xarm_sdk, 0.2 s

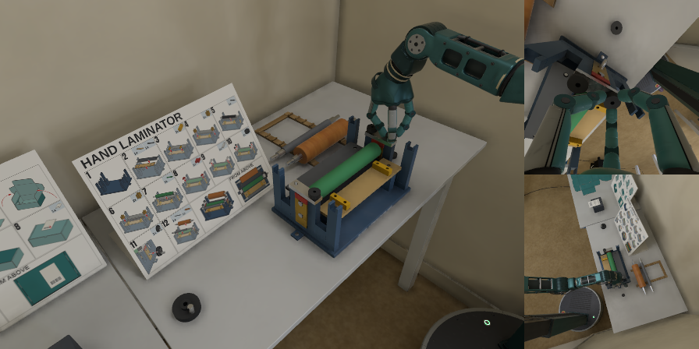R 230 -470 155, -7 14 -99, -46 87 15, 22, tips 0 -18 151, 17 10 152, -17 10 152. Base. Camera 741 139 695, -20 -72 -66, -94 33 -7
arm.set_servo_cartesian([230.3, -469.6, 154.5, 171.2, 0.1, -152.0])
arm.set_gripper_position(124)
arm.move_thumb(0.0, -18.0, 150.8)
arm.move_index(16.8, 9.7, 151.7)
arm.move_middle(-17.2, 9.9, 152.2)
base.move(0.0, 0.0, 0.0)

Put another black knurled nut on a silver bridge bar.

arm.set_servo_cartesian([229.5, -468.8, 154.5, 171.0, -0.1, -148.2])
arm.set_gripper_position(129)
arm.move_thumb(0.0, -19.1, 150.9)
arm.move_index(17.9, 10.3, 151.7)
arm.move_middle(-18.1, 9.9, 152.2)
